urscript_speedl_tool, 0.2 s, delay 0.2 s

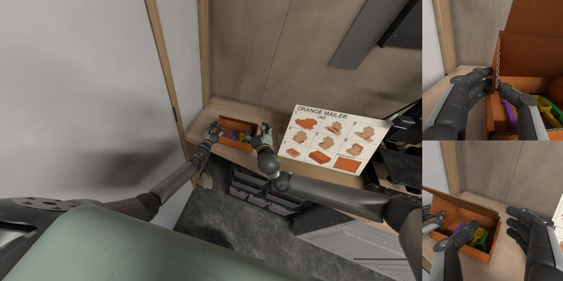R 230 507 497, 8 22 97, 97 -25 -2, 50, tips 0 -34 145, 23 33 146, 0 33 147, -23 33 146. L 47 615 639, 44 -5 90, 90 0 -44, 0, tips 0 9 143, 23 -7 146, 0 -7 146, -23 -15 146. Base. Camera 717, 0 77 64, 100 0 0

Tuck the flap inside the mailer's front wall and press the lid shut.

speedl(in_tool([0.083, -0.006, -0.015, 0.24, -0.09, -0.49]), a=5) # right
rq_move(154) # right
set_thumb([0.000, 0.000, 0.000]) # right
set_index([0.000, 0.000, 0.000]) # right
set_middle([0.000, 0.000, 0.000]) # right
set_ring([0.000, 0.000, 0.000]) # right
speedl(in_tool([0.000, 0.000, 0.000, 0.00, 0.00, 0.00]), a=5) # left
rq_move(255) # left
set_thumb([0.000, 0.000, 0.000]) # left
set_index([0.000, 0.000, 0.000]) # left
set_middle([0.000, 0.000, 0.000]) # left
set_ring([0.000, 0.000, 0.000]) # left
set_base([0.000, 0.000, 0.00])
